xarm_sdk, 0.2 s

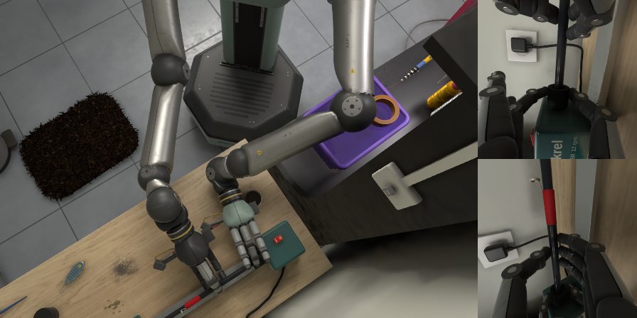R 835 94 68, 62 62 -48, -34 -34 -88, 8, tips 0 -18 144, 23 8 146, 0 8 146, -23 7 146. L 761 175 71, 83 55 -3, -4 -1 -100, 27, tips 0 24 144, 23 -86 142, 0 -20 145, -23 -78 145. Camera 771 132 1011, -26 -5 -97, -21 98 1
right.set_servo_cartesian([835.4, 93.8, 68.2, -118.6, 0.1, -45.1])
right.set_gripper_position(53)
right.move_thumb(0.0, -18.1, 144.2)
right.move_index(23.0, 7.9, 146.3)
right.move_middle(0.0, 7.6, 146.5)
right.move_ring(-23.0, 7.3, 146.2)
left.set_servo_cartesian([761.4, 175.5, 71.4, -92.0, 0.6, -56.5])
left.set_gripper_position(179)
left.move_thumb(0.0, 24.2, 144.5)
left.move_index(23.0, -86.3, 141.7)
left.move_middle(0.0, -20.0, 145.4)
left.move_ring(-23.0, -78.2, 144.8)

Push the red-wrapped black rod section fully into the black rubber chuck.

right.set_servo_cartesian([837.5, 91.4, 67.9, -118.6, 0.1, -45.1])
right.set_gripper_position(0)
right.move_thumb(0.0, 9.0, 130.2)
right.move_index(23.0, -5.2, 140.3)
right.move_middle(0.0, -7.9, 139.3)
right.move_ring(-23.0, -9.5, 137.4)
left.set_servo_cartesian([761.7, 174.2, 72.1, -92.0, 0.6, -56.7])
left.set_gripper_position(77)
left.move_thumb(0.0, -4.8, 131.5)
left.move_index(23.0, -86.2, 141.8)
left.move_middle(0.0, 18.0, 125.2)
left.move_ring(-23.0, -77.8, 144.9)
